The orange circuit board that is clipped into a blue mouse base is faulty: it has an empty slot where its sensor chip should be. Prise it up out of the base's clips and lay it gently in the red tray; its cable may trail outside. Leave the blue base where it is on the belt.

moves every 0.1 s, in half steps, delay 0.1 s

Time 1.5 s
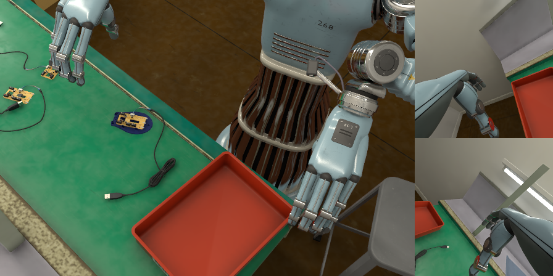C556 R451652399500600500460500409108t516523626i525655627m507655627r489656622l472656603e450644496 L552669338500600500540500592108t516477626i525345627m506345627r489344622l472344603e638651365

hold
Li499500500m500502500
Li497500500m499522502r499512503l500503502
Li494500500m498556492r499548501l502530515
Li493500500m500572471r500578477l507571508
Lm502558455r502573450l509586472
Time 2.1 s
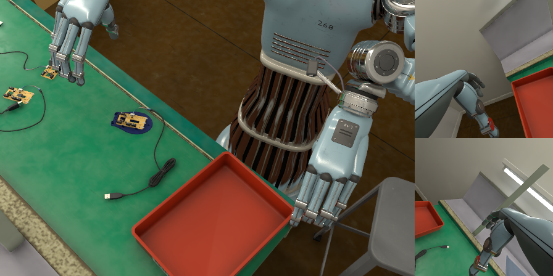C556 R451652399500600500460500409108t516523626i525655627m507655627r489656622l472656603e450644496 L552669338500600500540500592094t516477626i520345627m504388624r488379625l473365615e638651365

Lr501540454l504557448
Li499500500r501510476l501521457
Lt500500499m500502495r501502493l501502480
Lt500501499r501501497l501500494
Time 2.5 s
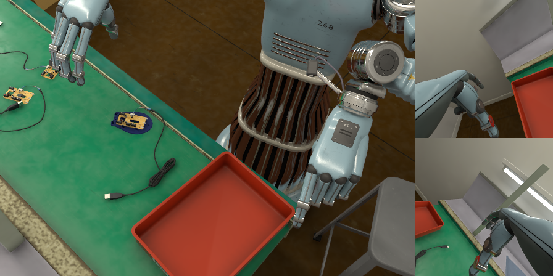C556 R451652399500600500460500409108t516523626i525655627m507655627r489656622l472656603e450644496 L552669338500600500540500592073t516477627i516345627m507431583r490435575l478439568e638651365

Lt500501500l501500497
Lt500503499r500501498l501500498
Ri499500500m500498500
Ri497500500m499478502r500488503l500497502 Lr500500499
Ri494500500m498444491r499453501l502470515 Lt500501500
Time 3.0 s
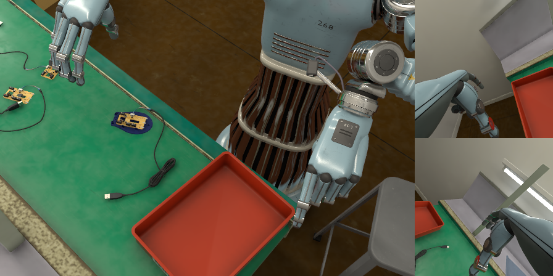C556 R451652399500600500460500409108t516523626i524655627m507653627r489655623l472656603e450644496 L552669338500600500540500592072t516476627i516345627m507431582r490437572l479440563e638651365

Ri493500500m500428471r500422477l507429508
Rm502443455r502427450l509414472
Rr502460454l504443448
Ri499500500m501491484r501488478l502480459
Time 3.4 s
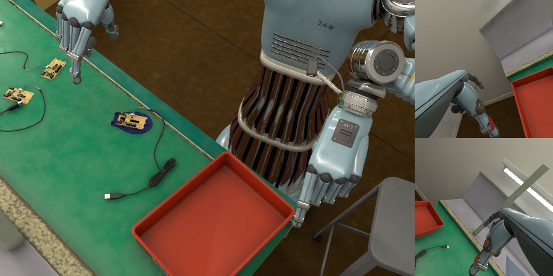C556 R451652399500600500459500409076t516522627i517655627m507574591r489568588l479568596e450644496 L552669338500600500540500592073t516477627i516345627m507431582r491437572l479440563e638651365

Rm500497495r501499496l500499481
Rm500499498r501499497l501499493
Rl501499495
Rt500501500i500498500r500499496 Lt500499500i500502500
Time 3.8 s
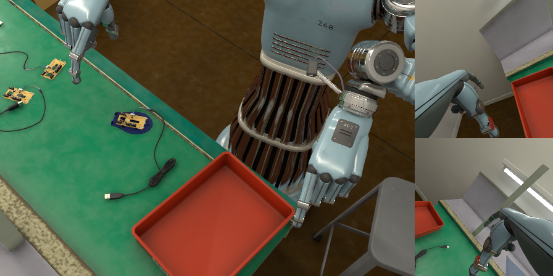C556 R451652399500600500459500409073t516523626i516655627m507569582r491564575l479561565e450644496 L552669338500600500540500592073t516477627i516345627m507431582r491437572l479440563e638651365

R499506504t500508501i500488500l501500499 L489504503t500492501i500512500
R496518507t500510502i500488500 L471512508501500502500t500490502i500512500
R493532510499498498500t500511500i500488500 L449520516503502505500t500490500i500512500
R492542512497496495500t500512500i500488500 L432528524502502507500t500487500i500512500
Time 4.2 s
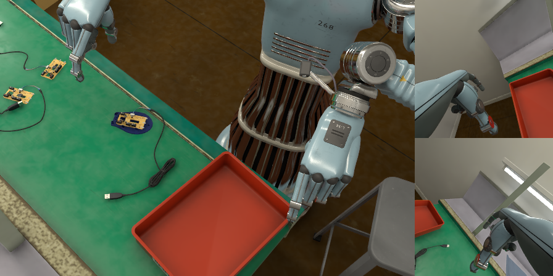C556 R451654399500600500460500408059t516531628i516644627m507569582r491563572l480561563e450646497 L548671339499600501540500592059t516469628i516356627m507431582r491437572l479440563e635652364

R489550517497496495500t500510500i500488500 L423532534502502507500i500512500
R489558522499496496500t500506500i500488500 L421536543503502509500i500512500
R490562526497496495500t500504498i500489500 L423536550503502511500t500496498i500505500
R490562526497494495500t500504498i500495500 L425538555503504511500t500496498i500505500
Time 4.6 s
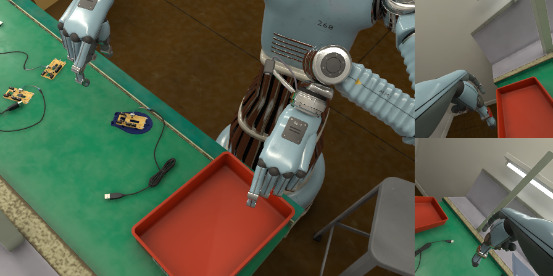C556 R449666403504600498463500407041t516541628i516628627m507569582r491563572l480561563e452661501 L530679347493600503542500591042t516459628i516372627m507431582r491437572l479440563e621659362

R490564526497494495500t500508500i500496500 L428536560505504510500t500492500i500504500e436528506
R494564527498494493500t500512500 L431538563505502510500t500495500i500501500e437528509
R494562527498494493500t500501500i500497500m500499499r500500498l500500499 L435538566505502512500t500498500i500504500m500501497r500500498l501500498e440532514
R494564527498494493500t499500500i500496500m500499496r500500496l500500497 L438538569505504512500t500495500i500502500m500500499r499500500l501500500
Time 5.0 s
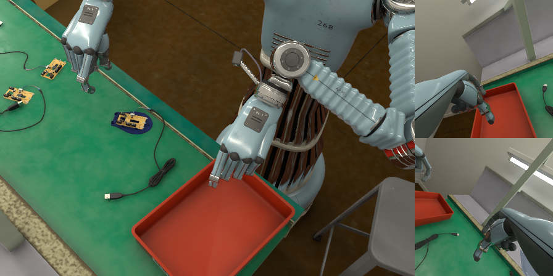C556 R447680409509600496467499406029t517551628i516623627m507570582r491563572l480561563e458677508 L513687360485599507544500590033t517452628i516375627m507431582r491437572l479440563e606665363

R496564528497494495500t500501500i500499500m500499500r500500499l501500500 L440536570505504512500r500500501
R498564529495494494500t500505500i500498500m500499498r499500498l501500499 L440538570505504512500t499495500m500500501r500500501
R498564529496494493500i500502500m500500501r499501502l501500502 L441538572505504512500t499499500i500501500m500501500
R500564527498494493500t500502500 L443538573507502512500t499499500i500503500m501501497r500500497l501500497e449534533
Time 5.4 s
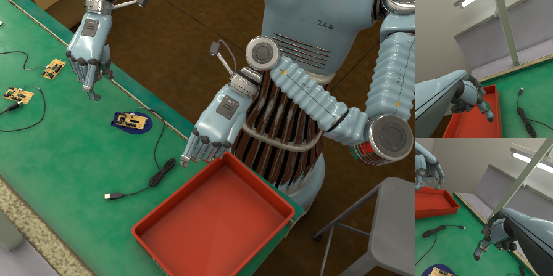C556 R446695415514599493472498404026t517552628i516620627m507569581r491563570l480561561e467688515 L499696376477597511546501589028t517448628i516377627m507430582r491437572l479440563e592674368

R503564526498494493500t499504500 L445540573507502512500t500499500i500501500m500501500r500500499l501500499e451532533
R503564524497494495500t499503500 L447540574505504512500t500497500i500498500r500500501l501500500e453534538
R504564522497494495500 L447542574505504512500i500498500e455534541
R507560519497496495500 L449542575505502512500e457532546
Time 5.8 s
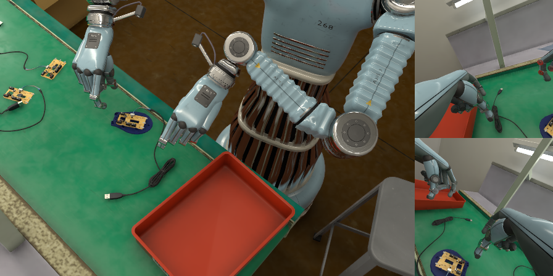C556 R446709421519598492476497403025t517555628i516622627m507570582r490563572l479561563e476696520 L486705392469594515548501588026t517447628i516377627m507431581r491437571l480440562e581681376

R508556515499496496500 L449544575505502512500e459532548
R509548511499496498500 L449544573503504511500e460530551
R510542509499498498500 L451548569503504509500e464528552
R511534505 L452548565504502507500e460508543
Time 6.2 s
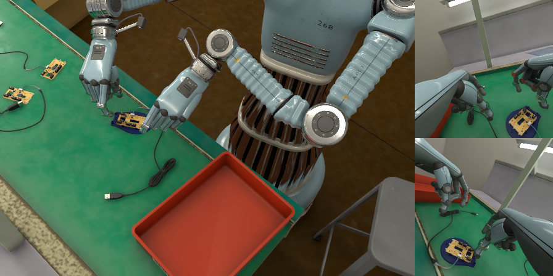C556 R448721424522597491479496402025t517555628i516622627m507570582r490563572l479561563e484701523 L474715409462591519549503587026t517446628i516377627m506431582r491437572l480440562e571688387

R510528503 L458546557504502507500e456484529
R508524502 L464542544e459470519
R506514500 L473536528e464470515
L480530517e472474510
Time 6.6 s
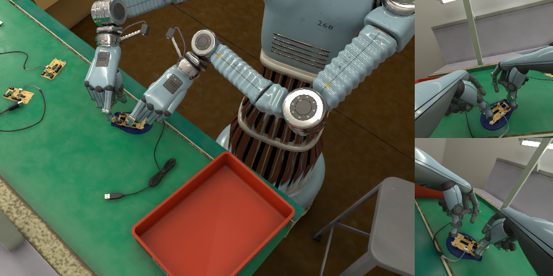C556 R450727425523597491479496402025t517555628i516622627m507570582r490563572l479561563e488704523 L464725420458588521550503586026t517446628i516377627m506431582r491437572l480440563e561686394

L487520509e483482508
hold
hold
hold
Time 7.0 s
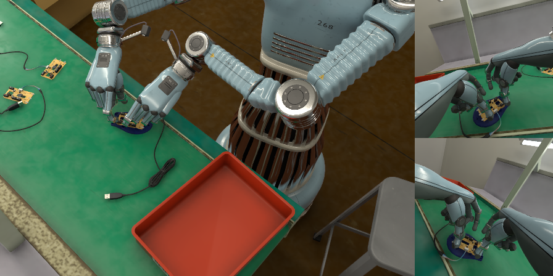C556 R450728425522597491479496402025t517555628i516622627m507570582r490563572l479561563e488704523 L462728422458588521550503586026t517446628i516377627m506431582r491437572l480440563e557683397

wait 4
R502498501
hold
hold
R500502500 L500500500
R498510501 L498508499
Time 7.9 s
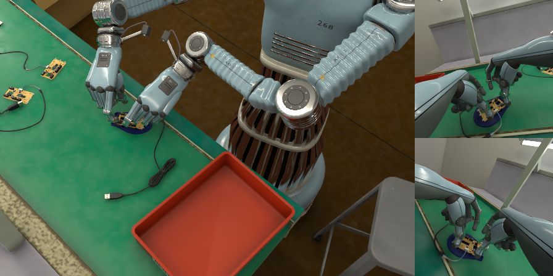C556 R450727425522597491479496402025t517555628i516622627m507570582r490563572l479561563e488704523 L462728422458588521550503586026t517446628i516377627m506431582r491437572l480440563e557683396

R498516501 L498516501
R500520500 L499522502
R500522500 L500526500
R500520500 L500526500
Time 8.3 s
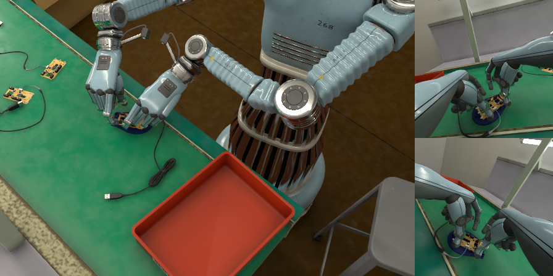C556 R450731425523597491479496402025t517555628i516622627m507570582r490563572l479561563e489705523 L461731422459589521550503586026t517446628i516377627m506431582r491437572l480440563e557684398

R500516500 L502522501
R502512501 L502516501
R502510501 L500514500
L500516500e499500502
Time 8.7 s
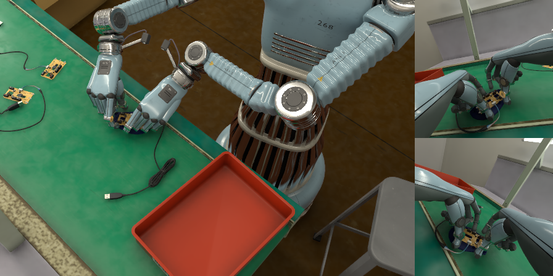C556 R450734425522597491479496402025t517555628i516622627m507570582r490563572l479561563e490706523 L461736422458588521550503586026t517446628i517377627m506431582r491437572l480440563e558686399

L500518500t499499500
R498500499 Lt498499500i499499501
hold
L500518500501500498500i499499502
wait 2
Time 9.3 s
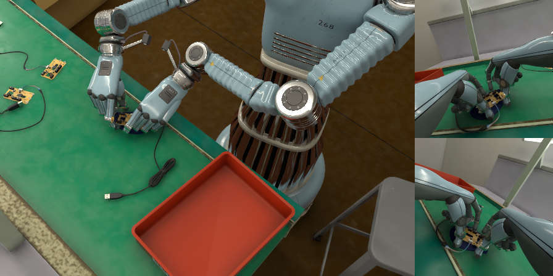C556 R450735425522597491479496402025t517555628i516622627m507570582r490563572l479561563e491706523 L461736422457588521550504586025t517446628i516377627m506431582r491437572l480440563e558686399

L500518500
R496502499 Lt497499500
hold
Lt497498499
Li499498502
hold
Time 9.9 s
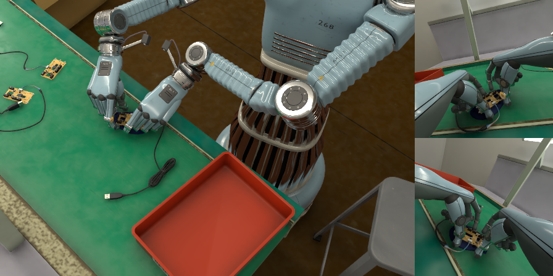C556 R450735425522597491479496402025t517555628i516622627m507570582r490563572l479561563e491706523 L461736422457588521550504586025t516445628i516377627m506431582r491437572l480440563e558686399

hold
Rt500504499i500495500
Lt497500500
R499500498t500505499i500495500
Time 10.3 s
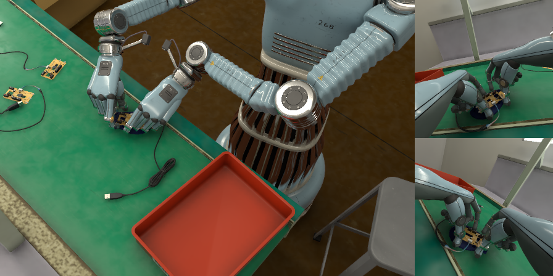C556 R450735425522597491479496402021t517557628i516619627m507570582r490563572l479561563e491706523 L461736422457588520550505586025t516444628i516376627m506431582r491437572l480440563e558686399

Rt499505499i500495500
R498500499t499505499i500495500
Rt499505499i500495500 Lt498500499
Rt499505499i499500500
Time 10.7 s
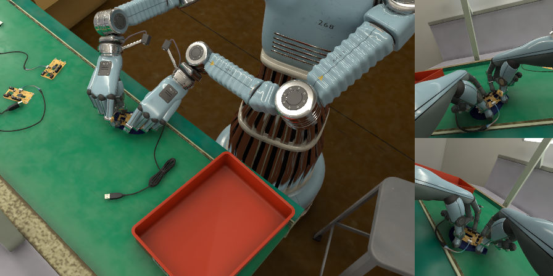C556 R450735425522597491479496402012t517563627i516614627m507570582r490563572l479561563e490706522 L461736422457588520550505586025t516445628i516377627m506431582r491437572l480440563e558686399

Rt499500500
Rt499503500i501494500m500499498r500500498l501500499
Rt500507499i502488498m500499496r500499496l501500496
Rt500511498i502485497
Rm501499496r500500496l501500496
Rt500512498i502485497m501499496r500500496l501500497
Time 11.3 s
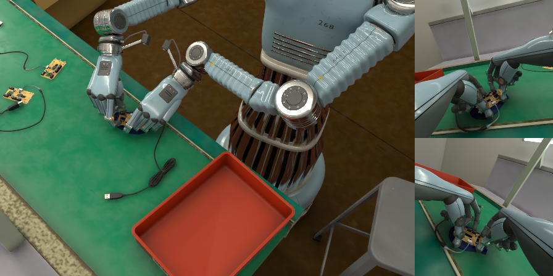C556 R450735425522597491479496402008t517566627i516612627m506570580r491562569l479561559e490706522 L461736422457588520550505586025t516445628i516376627m506431582r491437572l480440563e558686399

Rr500500496l501500497 Lt498501499
Rr500500496l500500497 Li500499501
Rm500499496r500500496l500500497 Lt498502500
hold
